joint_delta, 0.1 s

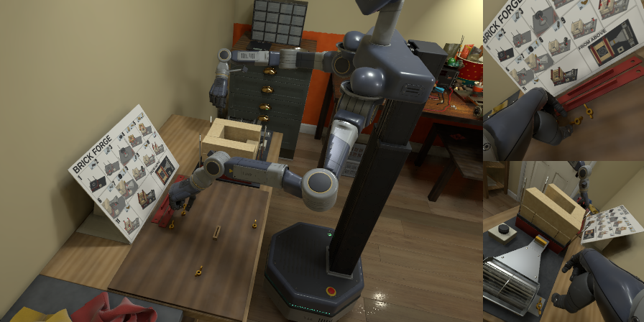R joints 30 77 -80 41 111 -84 -82, 591 -188 130, -6 0 -100, 0 100 0, 29, tips 15 17 124, 15 77 126, 6 44 74, -10 41 66, -21 39 60. L joints 68 65 -91 75 51 -48 24, 573 406 56, 0 0 -100, -99 -15 0, 8, tips 15 -30 125, 16 -63 126, 6 -44 75, -10 -40 66, -22 -39 60. Torso joints 601. Base. Camera 282 1131 832, 12 -80 -59, -98 -20 8

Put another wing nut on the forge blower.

R500500500501500500500499t500501500i500500500m500500500r500500500l501499499 L499500501496502502496501t500501500i500499500m500500500r500500500l501500500
